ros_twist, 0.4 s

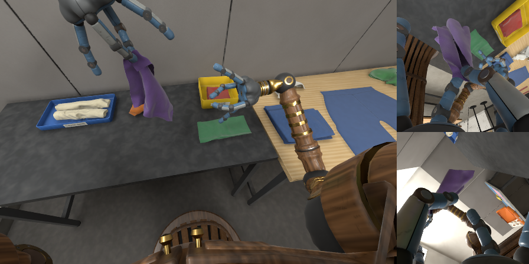R 561 -162 216, 0 99 -17, -100 0 0, 30, tips 0 -25 179, 146 0 157, 0 24 179, -146 0 158. L 560 97 430, 0 -34 -94, 100 0 0, 0, tips 0 8 180, 119 0 176, -1 -11 180, -119 0 176. Base. Head -10 54. Camera 108 -13 648, 58 -10 -81, -17 -99 0

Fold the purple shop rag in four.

right_twist: {linear: {x: -0.001, y: 0.003, z: 0.002}, angular: {x: 0.00, y: 0.00, z: 0.00}}
right_gripper: {position: 0.030}
right_thumb: {thumb_x: 0.000, thumb_y: 0.000, thumb_z: 0.000}
right_index: {index_x: 0.000, index_y: 0.000, index_z: 0.000}
right_middle: {middle_x: 0.000, middle_y: 0.000, middle_z: 0.000}
right_ring: {ring_x: 0.000, ring_y: 0.000, ring_z: 0.000}
left_twist: {linear: {x: -0.001, y: -0.001, z: 0.001}, angular: {x: 0.00, y: -0.05, z: -0.11}}
left_gripper: {position: 0.000}
left_thumb: {thumb_x: 0.000, thumb_y: 0.000, thumb_z: 0.000}
left_index: {index_x: 0.000, index_y: 0.000, index_z: 0.000}
left_middle: {middle_x: 0.000, middle_y: 0.000, middle_z: 0.000}
left_ring: {ring_x: 0.000, ring_y: 0.000, ring_z: 0.000}
cmd_vel: {linear: {x: 0.000, y: 0.000}, angular: {z: 0.000}}
head: {pan: 0.00, tilt: 0.00}
